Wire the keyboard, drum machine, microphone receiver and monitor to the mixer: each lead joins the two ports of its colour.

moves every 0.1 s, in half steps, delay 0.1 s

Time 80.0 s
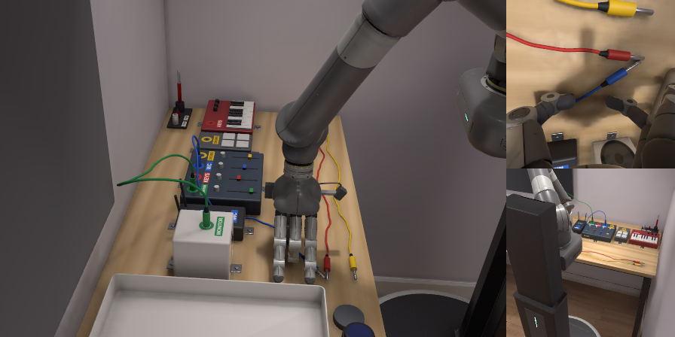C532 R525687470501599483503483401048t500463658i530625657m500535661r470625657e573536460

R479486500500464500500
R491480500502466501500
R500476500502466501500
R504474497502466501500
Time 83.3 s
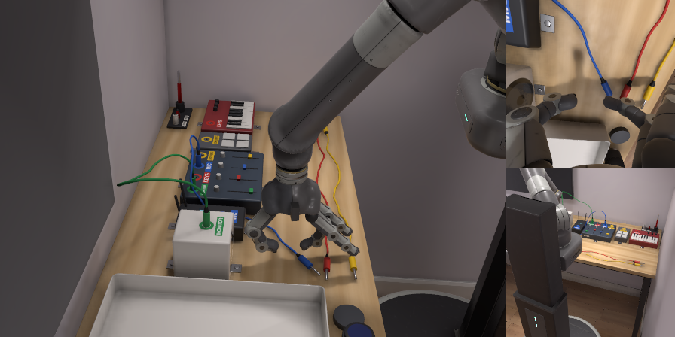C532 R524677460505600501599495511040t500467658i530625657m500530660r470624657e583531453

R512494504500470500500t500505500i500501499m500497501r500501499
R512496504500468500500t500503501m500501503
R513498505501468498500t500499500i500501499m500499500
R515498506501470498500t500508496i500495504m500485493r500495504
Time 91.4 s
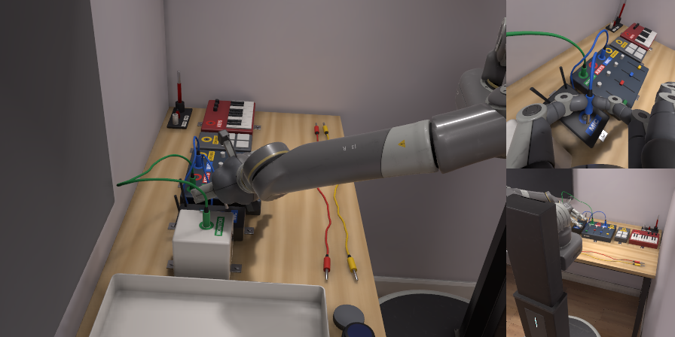C532 R485663493462559572584489553005t500483657i530621660m500512660r470623658e600583424

R495502504
hold
hold
hold
R497514505500498500500
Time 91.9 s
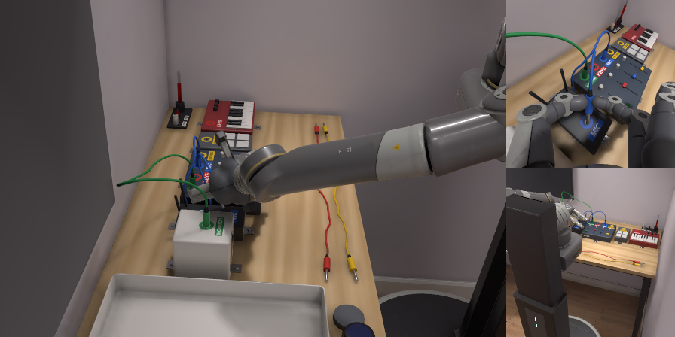C532 R484663493462559571584490553005t500483657i530621660m500512660r470623658e600584425

R493528510
R494528508
R498520504
R501514503
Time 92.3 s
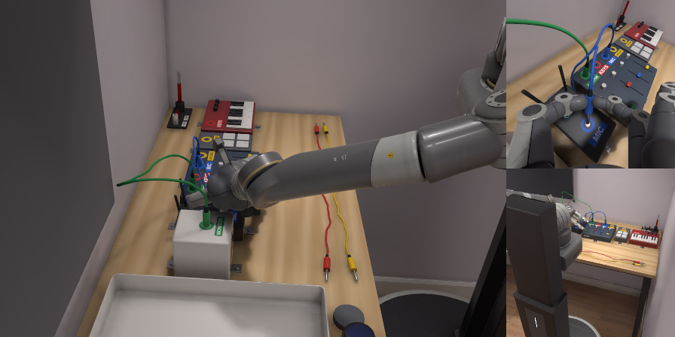C532 R483668494461559571584489554005t500483657i530621660m500512660r470623658e598588426

R499512502
R500510500
R501508498
R502504496
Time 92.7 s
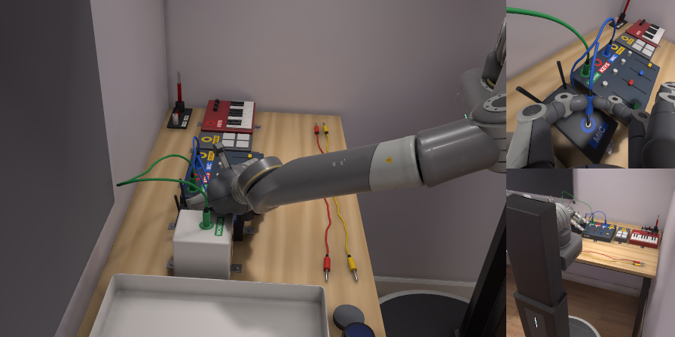C532 R483670494461559571583490554005t500483657i530621660m500512660r470623658e598589426

R504502493
R507500488495500497500
R508498484489500494500
R512498482482502491500
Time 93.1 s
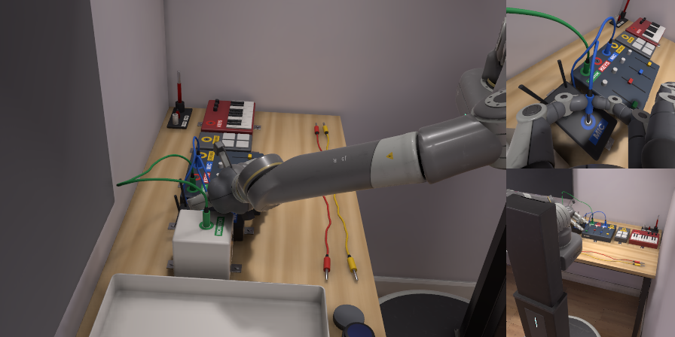C532 R484669493462562569583490554005t500483657i530621660m500512660r470623658e598585426

R515498481474504489500
R516500479470502488500
R515500481468502488500
R515504485466502487500
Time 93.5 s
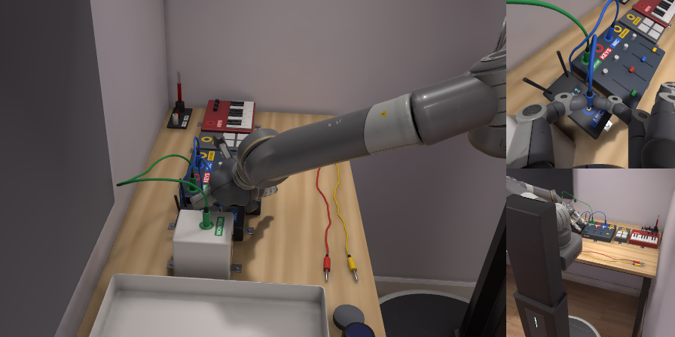C532 R487669488469578555584494555006t500482658i530621660m500512661r470623658e592567430

R512508490467502489500
R507508495469502490500
R504510497473500488500
R500510500483500493500
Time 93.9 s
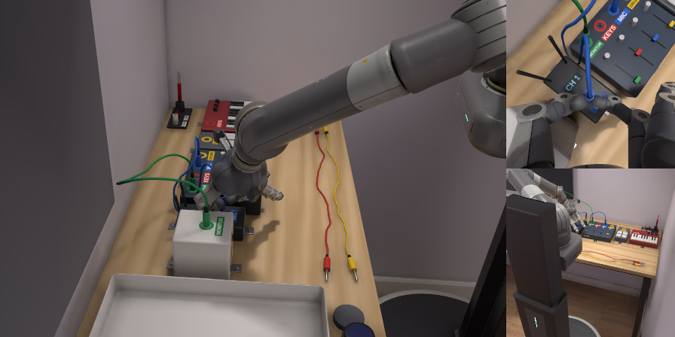C532 R489670487477590536584500555006t500483658i530621660m500512661r470623658e584552440

R500512500
R501510498498500499500
hold
hold
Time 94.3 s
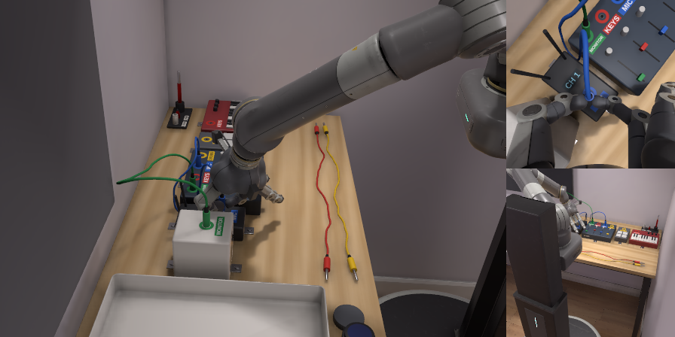C532 R489672486478591534584500554006t500483658i530621660m500512661r470623658e582551442

hold
Rt500508495i500504497m500486492r500502498
Rt500500499i500501500m500499500r500501500
Rt500498500m500501500
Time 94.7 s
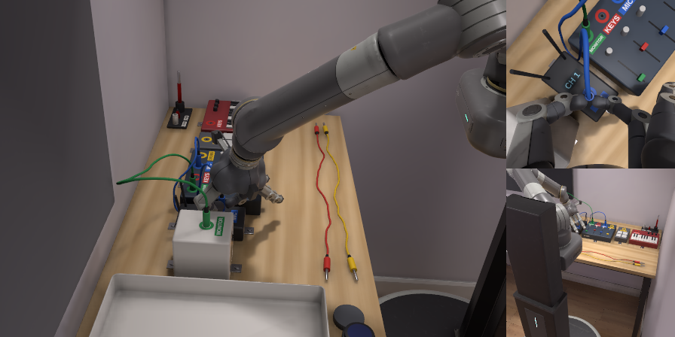C532 R490672486478592534584500554006t500482658i530623659m500512661r470623659e582551442

Rt500497500m500503500
Rt500496500m500505500
Rt500492500i500501499m500509500
Rt500495500i500503497m500508499r500501499
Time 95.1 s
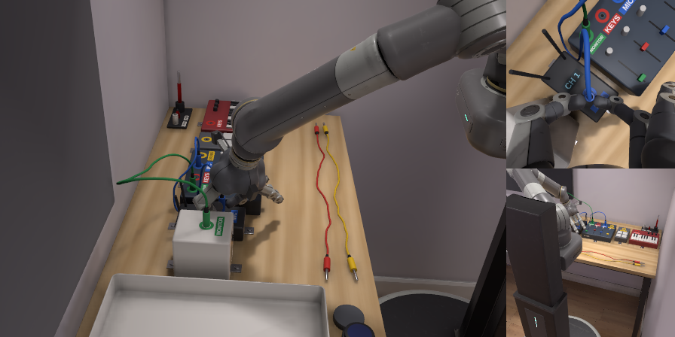C532 R489672486478592534584500554018t500477658i530620661m500519661r470623658e582551442

hold
Ri500505496
hold
R499500502497502496500
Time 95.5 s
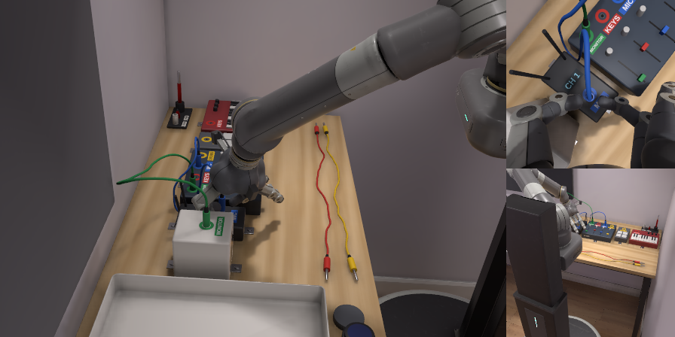C532 R489672486478592534584500554024t500475658i530623659m500522660r470624657e582551442

R498498504494502490500t500501500
R495498504491502484500
R494496506488504480500
R496494507488504480500
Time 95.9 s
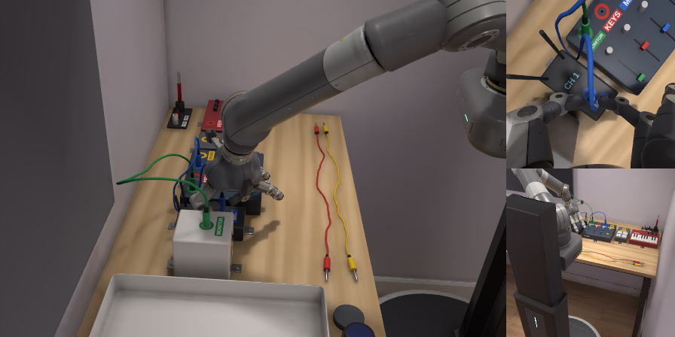C532 R489672487489595528585494553023t500476658i530625657m500522660r470624657e575549448

R496492507489502483500
R498494504492500489500
R498498504496500495500
R500500500
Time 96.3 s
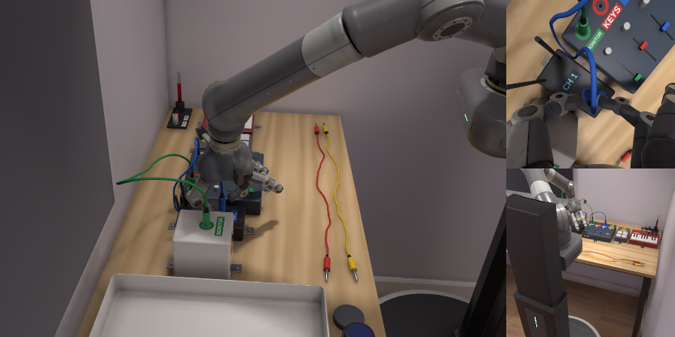C532 R488671488498597523585490552023t500476658i530625657m500522660r470624657e571549455

hold
hold
Rt500505500m500495500
hold
Rm500495500
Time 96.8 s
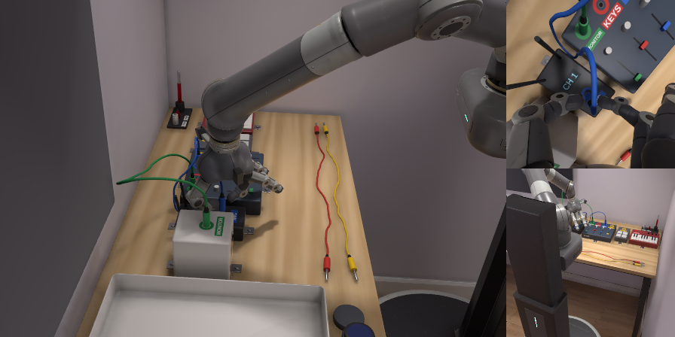C532 R488671488498597523585490552015t500479658i530625657m500518660r470624657e570549455

Rt500503500m500495500
Rt500503500m500495500
Rt500500499m500498500
Rt500506496i500498502m500488493r500497503
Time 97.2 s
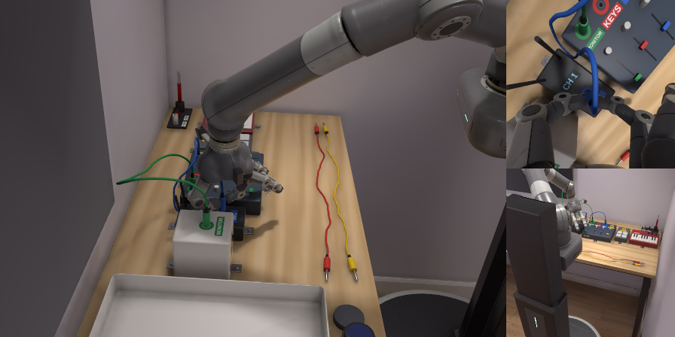C532 R488671488498597523585490552011t500481658i530625657m500515660r470624657e570548455

Rt500514490i500494505m500476483r500494505
Rt500521486i500493506m500468475r500492506
Rt500520487i500492506m500470477r500492506
R502500501t500522487i500492506m500469478r500492506
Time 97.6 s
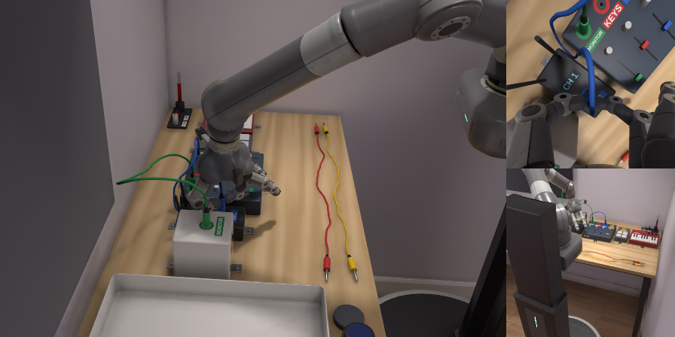C532 R488671488497597523585490552007t500482657i530618663m500513659r470616663e570549455

R504504502i500492506r500492505
R505510503i500492505r500492505
R507516504i500492505m500468477r500492505
R507518504i500492505r500492505
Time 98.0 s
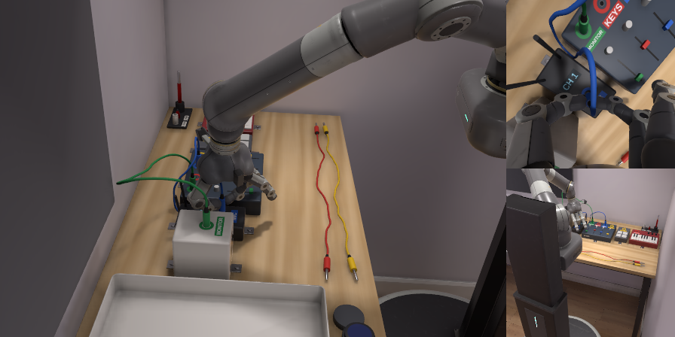C532 R488672488497597522585491552007t500482657i530606671m500513659r470605671e570549455

R508520502502502496500i500492505r500492504
R507524504503502495500r500492504
R509530505504500493500r500493504
R509532505504500493500
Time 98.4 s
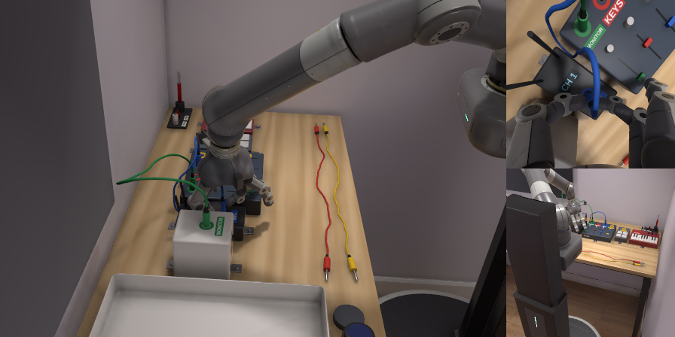C532 R489675488499597524585488552008t500482657i530600675m500513658r470596675e570552454

R510526507
R511526506
hold
R511520506
R508510506
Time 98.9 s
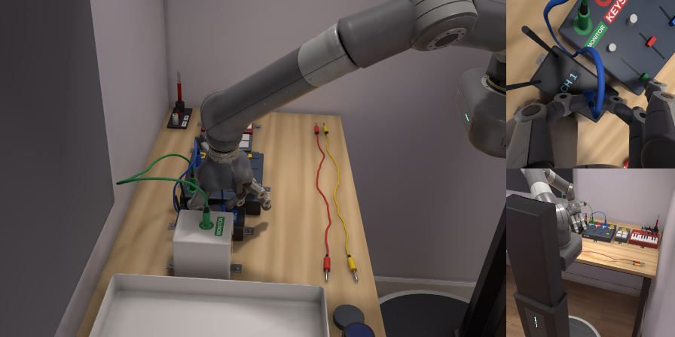C532 R489676488499597524585489552008t500482657i530600675m500513658r470595677e569553454

R506504506501500498500e497496505
R506504506501500498500
hold
hold
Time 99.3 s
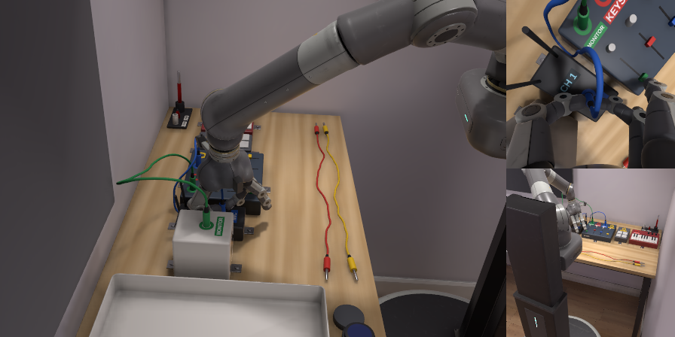C532 R489675488499597523585489552007t500482658i530600675m500513659r470595677e569551455

R503504504t500512493m500482490
R499500502t500499500m500499500
Rt500498500m500501500
R499500502t500497500m500502500
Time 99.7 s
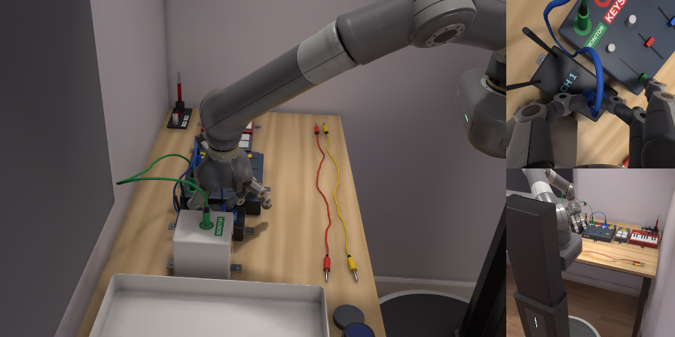C532 R489675488499597524585488552010t500480658i530599675m500514659r470595677e569552455

Rt500497500m500502500
Rt500492501i500507496m500508500r500509496
Rt500493500i500514491m500510500r500517491
Rt500496500i500514491m500507500r500517490
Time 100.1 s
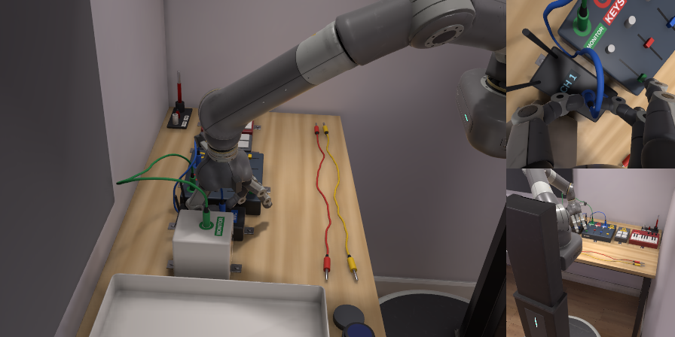C532 R489675488500597524585487552023t500474658i530606671m500521659r470603673e569552455

Rt500499500i500514490m500503501r500513491
R501498498i500512490r500511491
R505486491i500509492r500511491
R511472483i500506495
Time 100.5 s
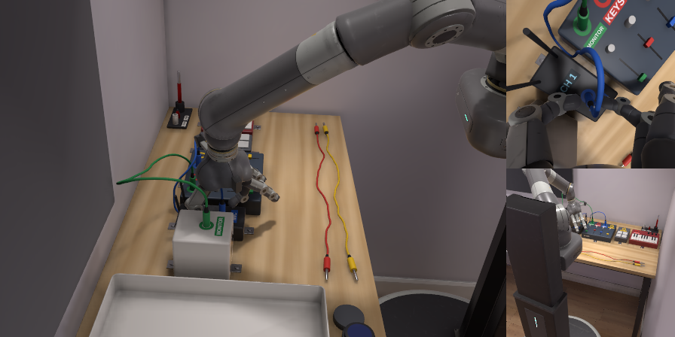C532 R489674487500597524585487552028t500473658i530621660m500524660r470619661e569551455

R519456474r500505496
R524446463
R531438455500502500500
R540436451
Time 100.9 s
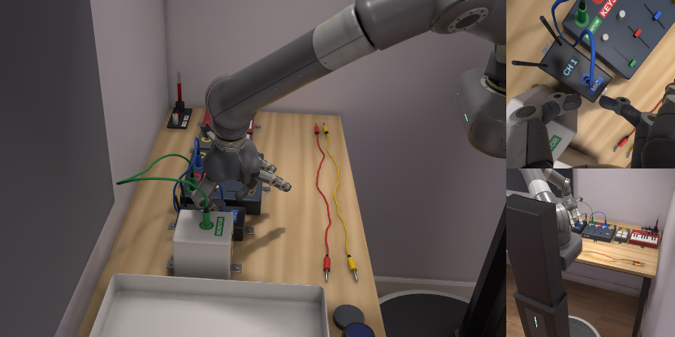C532 R494662479499597524585488551028t500473658i530624657m500524660r470624657e577542451

R555442452499506497500
R569452455497512496500
R576468459496516495500
R582480465494522494500
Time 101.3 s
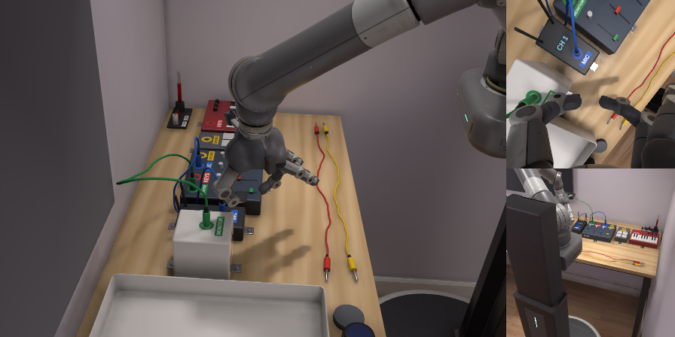C532 R511651468503598521590488543028t500473658i530624657m500524660r470624657e590531447

R579496474494528494500
R576508481492532494500
R567520488491532495500
R561524492490532497500
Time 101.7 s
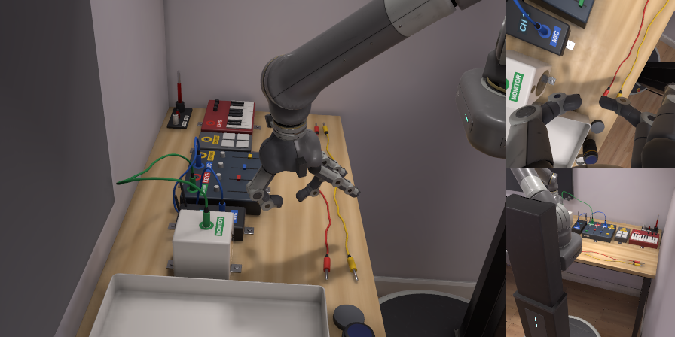C532 R526653464509599514596488524028t500473658i530624657m500524660r470624657e598525446

R560528494490532497500
R556532493490532497500
R551544493490532497500
R544556494490530497500
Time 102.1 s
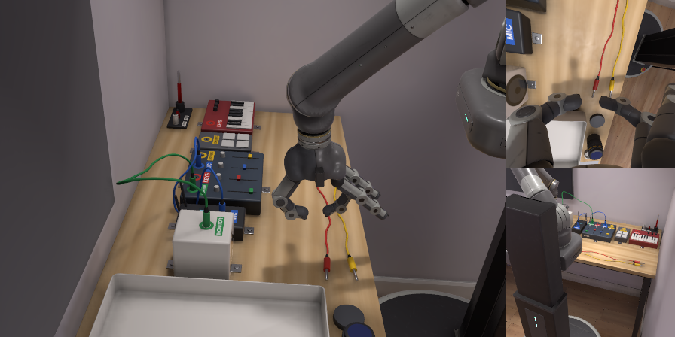C532 R539661462513599504599487500028t500473658i530624657m500524660r470624657e599523447

R530566495492522498500
R517568498496514500500
R510554498497508501500
R504536500
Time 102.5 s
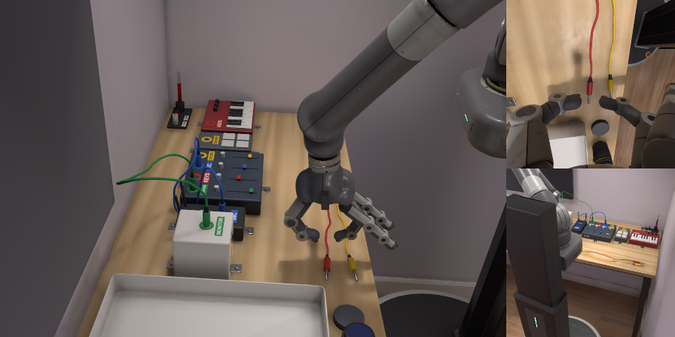C532 R543675461514599499598486488028t500473658i530624657m500524660r470624657e593529446

R502518501
R500508500
hold
hold
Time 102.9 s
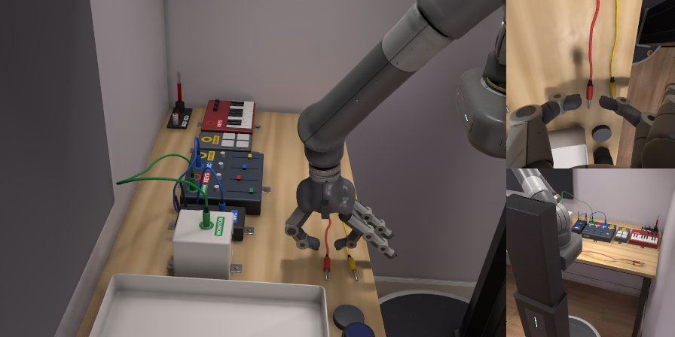C532 R544677461513599498598486488028t500473658i530624657m500524660r470624657e592530446

hold
R501516503
R502534501498500499500
R502538501
R504534500
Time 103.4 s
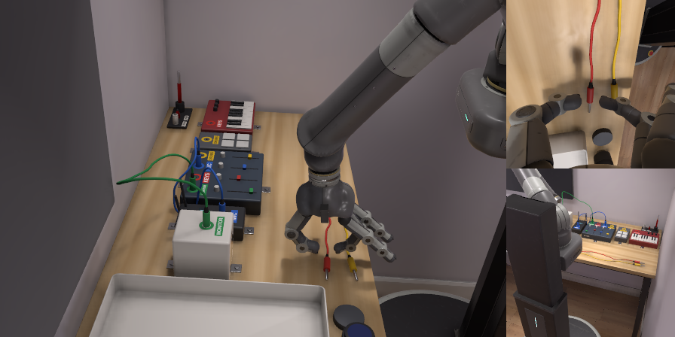C532 R544683462514599498598486488028t500473658i530624657m500524660r470624657e589534445

R504528500
R503520499
R502512501
hold
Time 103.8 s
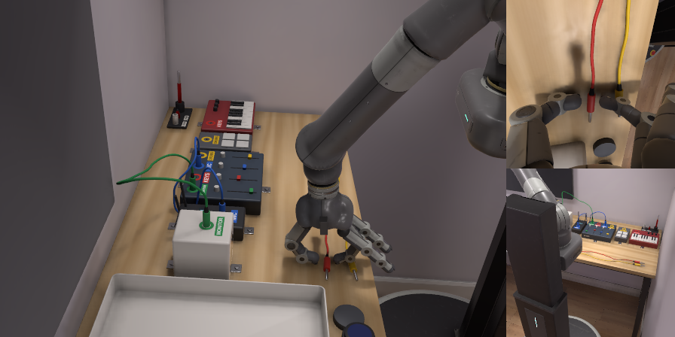C532 R544688462514599498598486488027t500474657i530624657m500524660r470624657e587537445

Rt500500501
hold
Rt500503501m500496500
Rt500504501m500495500
Rm500495500
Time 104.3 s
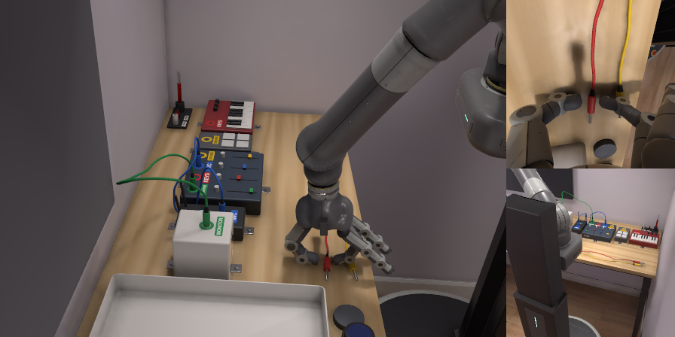C532 R544688462513599498598486488024t500475657i530624657m500522660r470624657e587537445

Rt500503501m500495500
Rt500503501m500495500
Rt500503500m500495500
Rt500503500m500498500
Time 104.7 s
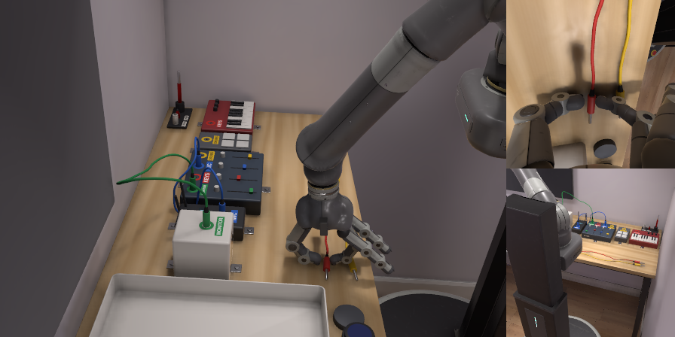C532 R544688462513599498598486488013t500479658i530624657m500516660r470624657e587537445

Rt500504500m500501500
Rt500504500
Rt500504500
Rt500501499m500494498
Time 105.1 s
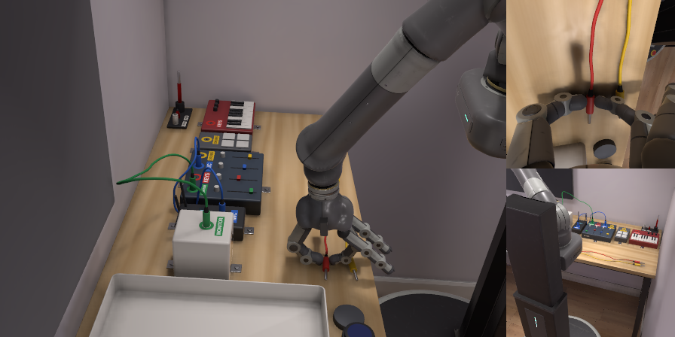C532 R544688462514599498598486488010t500483658i530624657m500516660r470624657e587537445

Ri500497502m500494497r500497502
Rt500501499i500496503m500494497r500496504
R500494500i500496504m500495498r500496504
R500486500i500497503r500496503
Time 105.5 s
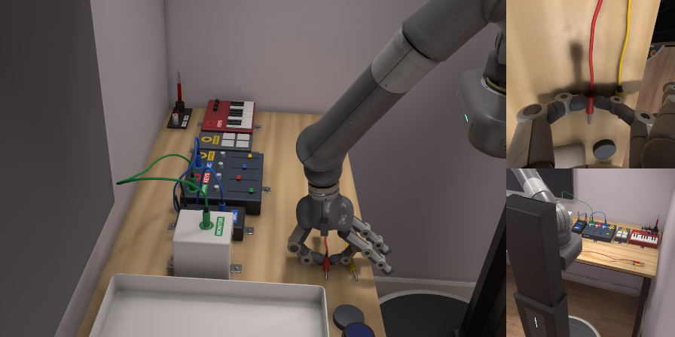C532 R545688462514599498598486488008t500483657i530621660m500514659r470622659e587537445

R500476500t500502499r500499500
R500466500t500503499i500499501m500496499r500501499
R500458500t500504498i500499500m500495498r500499501
R500454500t500505498m500494498r500497503
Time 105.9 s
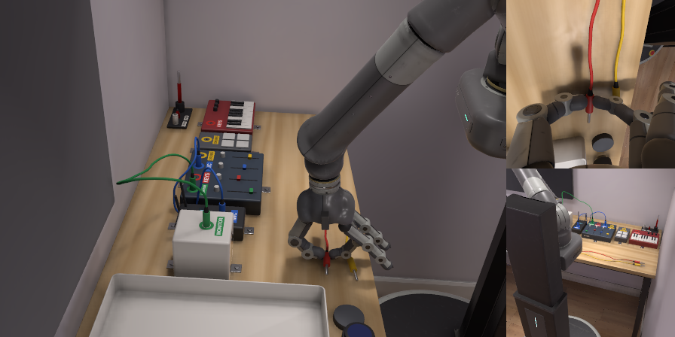C532 R545682462514599497598486488007t500483658i530619662m500513660r470620661e590532446

R499460502i500499501m500493497r500496503
R502474501t500506497i500497502m500492496
R500488500i500496503m500491495
Rt500507497i500498502m500490495r500498501
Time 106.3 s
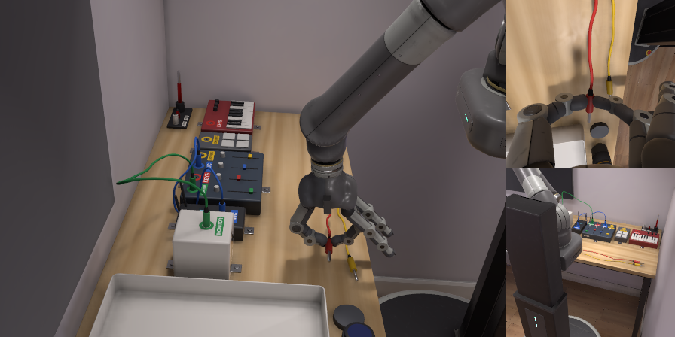C532 R545674462514599497598486488006t500483658i530616664m500513660r470616664e593527447

Rt500507496i500498501m500489494
hold
Rt500508495i500507493m500488493r500508494
Ri500508494r500512490
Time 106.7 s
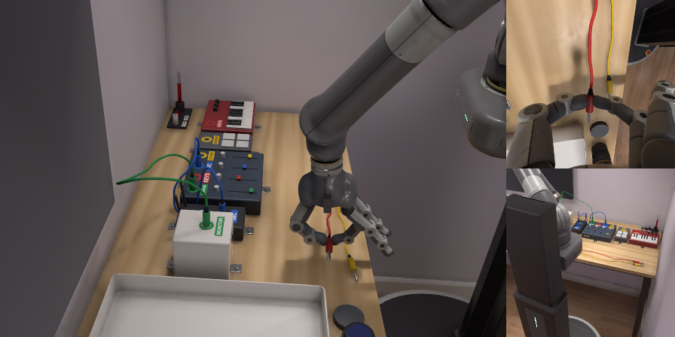C532 R544674462514599498598486488006t500484658i530611668m500513660r470616664e593527447

Ri500508494
Ri500508494r500506495
Ri500508493
Ri500507493
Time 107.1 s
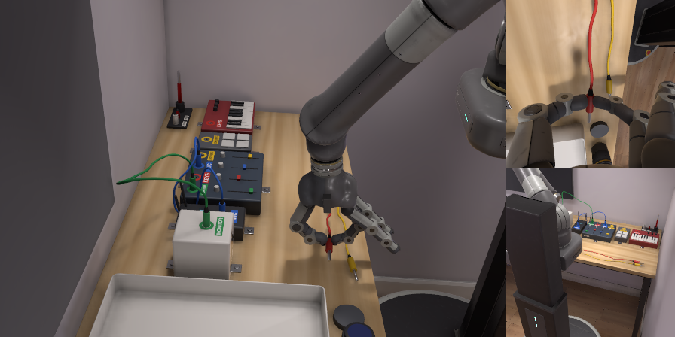C532 R544674462514599498598486488006t500484658i530621660m500513660r470627655e593528447

hold
hold
hold
hold
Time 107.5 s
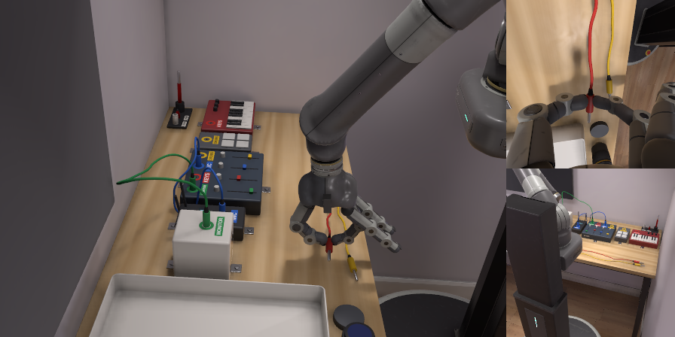C532 R544674462514599498598486488006t500484658i530621660m500513660r470627655e593528447

R491476509505496498500
R480450516510492498500
R472430523514490499500
R464422529517488498500
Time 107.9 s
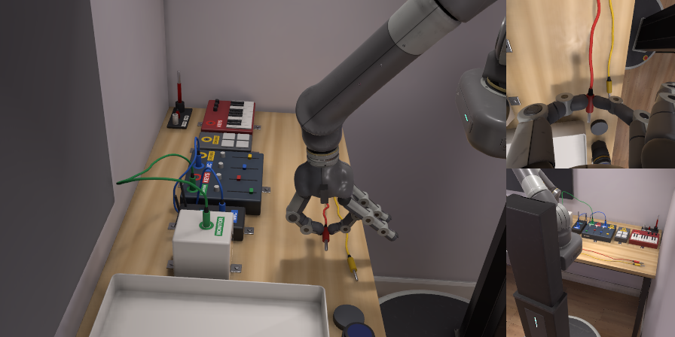C532 R541665465515599505599486492006t500484658i530621660m500513660r470627655e597524447

R456422536520486497500
R450426543523484499500
R443438551525482500500
R438450557525484500500
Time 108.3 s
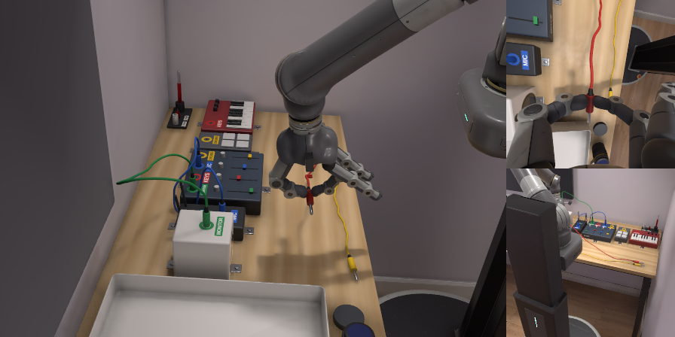C532 R528647476513596525599485503006t500484658i530621660m500513660r470627655e599524446

R432460564524484502500
R430468567524482502500
R430474567525482504500
R430480567525484504500
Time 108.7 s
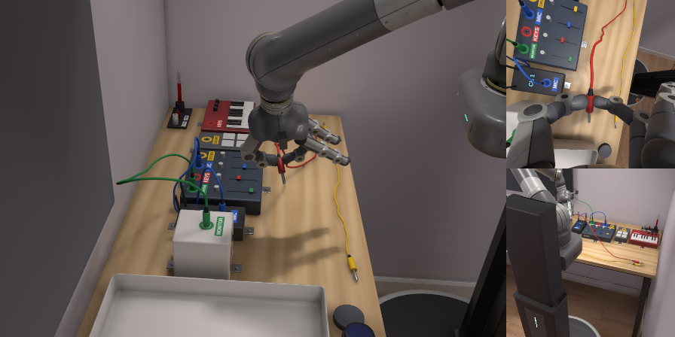C532 R514640490509591541598485512006t500484658i530621660m500513660r470627655e593530445

R429482569524482506500
R429484569523482508500
R431482570523484508500
R431482570523482508500e474554489
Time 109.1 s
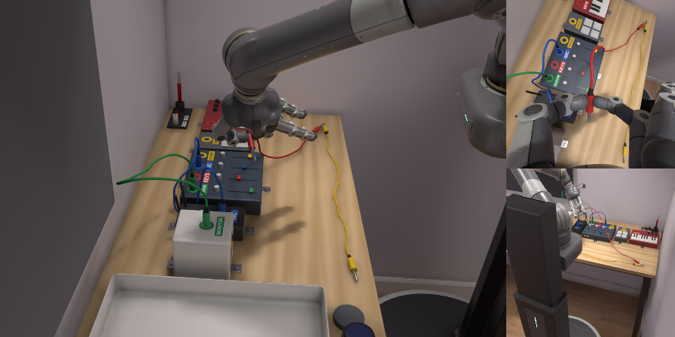C532 R498636505499583557597486521006t500484658i530621660m500513660r470627655e586539444

R428484571523482508500e476564485
R430484567522482510500e479570484
R430490567521482511500e479572489
R433500566521482511500
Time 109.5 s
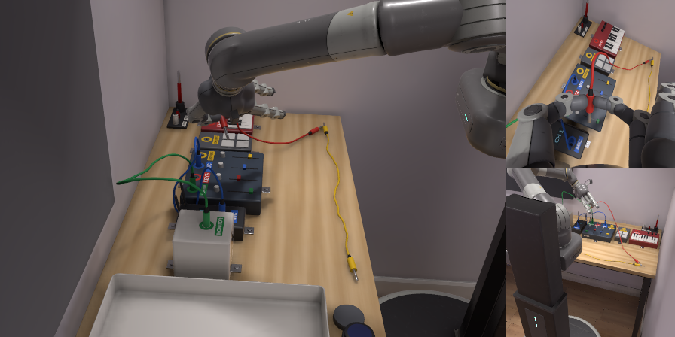C532 R480632523485570570593487533006t500484658i530621660m500513660r470627655e580554442

R439524558521484511500
R447550544518486512500e480594494
R464570524513488509500e490600490
R478580507508490506500e494584494
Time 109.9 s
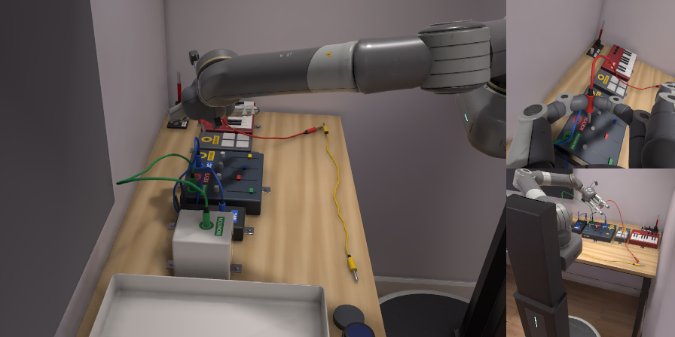C532 R470644531474561575591488540006t500484658i530621660m500513660r470627655e575572442

R486582497506494506500e496570498
R487578495e498562504
R489562492501498503500
R491542491
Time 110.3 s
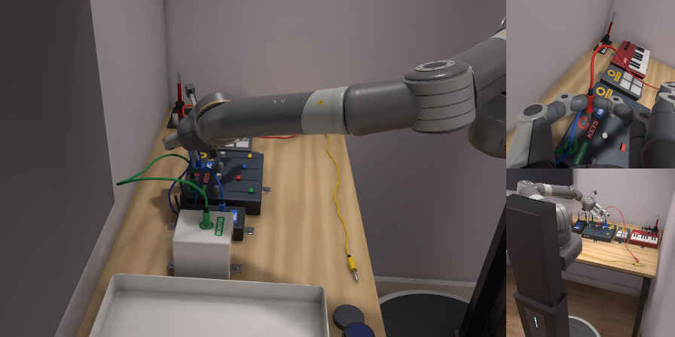C532 R467658529472558576590489542006t500484658i530621660m500513660r470627655e574586443

R495522493
hold
hold
hold
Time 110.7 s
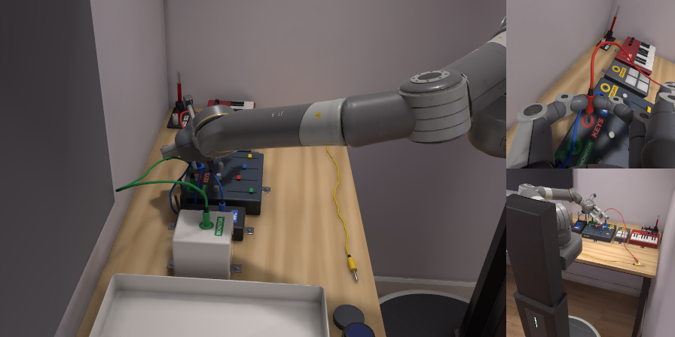C532 R467660529471558576590490542006t500484658i530621660m500513660r470627655e574588443

R500500500
hold
hold
hold
